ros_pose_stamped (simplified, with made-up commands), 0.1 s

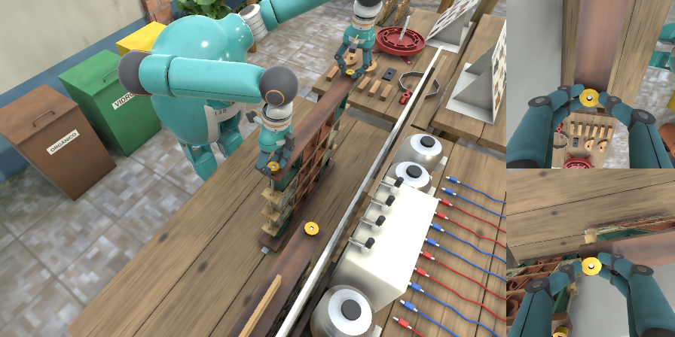R 542 -175 483, -1 -1 -100, -9 100 0, 20, tips 0 -20 145, 12 18 147, -12 17 146. L 442 274 483, 1 0 -100, -95 -31 -1, 20, tips 0 19 145, 12 -17 147, -12 -19 147. Base. Camera 839 -498 1049, -46 40 -80, 68 73 -3
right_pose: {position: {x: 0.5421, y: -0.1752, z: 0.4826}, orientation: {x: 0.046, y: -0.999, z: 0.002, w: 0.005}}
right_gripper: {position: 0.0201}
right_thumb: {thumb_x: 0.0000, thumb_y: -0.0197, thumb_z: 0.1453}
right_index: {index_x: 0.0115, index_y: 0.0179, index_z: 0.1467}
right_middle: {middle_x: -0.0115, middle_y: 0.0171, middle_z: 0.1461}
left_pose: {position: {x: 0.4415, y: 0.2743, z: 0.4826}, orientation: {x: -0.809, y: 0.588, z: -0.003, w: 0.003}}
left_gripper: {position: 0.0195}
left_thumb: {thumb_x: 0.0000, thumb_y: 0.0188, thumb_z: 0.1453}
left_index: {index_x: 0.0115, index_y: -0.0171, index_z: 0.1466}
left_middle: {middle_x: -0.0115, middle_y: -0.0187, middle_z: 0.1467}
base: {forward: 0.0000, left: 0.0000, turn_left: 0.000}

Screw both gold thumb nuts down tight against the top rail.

right_pose: {position: {x: 0.5422, y: -0.1752, z: 0.4826}, orientation: {x: 0.050, y: -0.999, z: 0.005, w: 0.001}}
right_gripper: {position: 0.0064}
right_thumb: {thumb_x: 0.0000, thumb_y: -0.0183, thumb_z: 0.1448}
right_index: {index_x: 0.0115, index_y: 0.0169, index_z: 0.1462}
right_middle: {middle_x: -0.0115, middle_y: 0.0166, middle_z: 0.1456}
left_pose: {position: {x: 0.4414, y: 0.2744, z: 0.4828}, orientation: {x: -0.811, y: 0.584, z: -0.003, w: 0.003}}
left_gripper: {position: 0.0057}
left_thumb: {thumb_x: 0.0000, thumb_y: 0.0178, thumb_z: 0.1448}
left_index: {index_x: 0.0115, index_y: -0.0161, index_z: 0.1461}
left_middle: {middle_x: -0.0115, middle_y: -0.0177, middle_z: 0.1462}
base: {forward: 0.0001, left: -0.0002, turn_left: 0.000}
